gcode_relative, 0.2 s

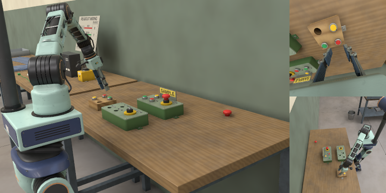R 476 512 108, 32 -3 -95, 2 100 -2, 48. Base. Camera -275 -1117 522, 51 82 -27, 84 -54 -7

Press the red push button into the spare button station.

G91 G1 X0.8 Y4.2 Z-11.6 A-0.1 B0.0 C-0.2 S48.3
